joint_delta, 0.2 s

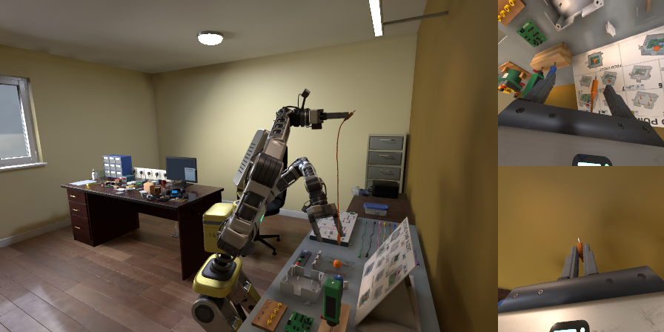R joints 153 17 -82 80 63 -86 -118, 419 -50 690, 100 -2 3, -2 -100 0, 10. L joints 127 25 -101 114 104 -53 35, 386 -50 238, 31 -46 -83, 83 56 0, 91. Torso joints 321. Base. Camera 286 -1004 671, -22 96 -17, 98 22 -2

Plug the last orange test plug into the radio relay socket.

R500500500500500500500490 L489475498473492504499500 B500500500
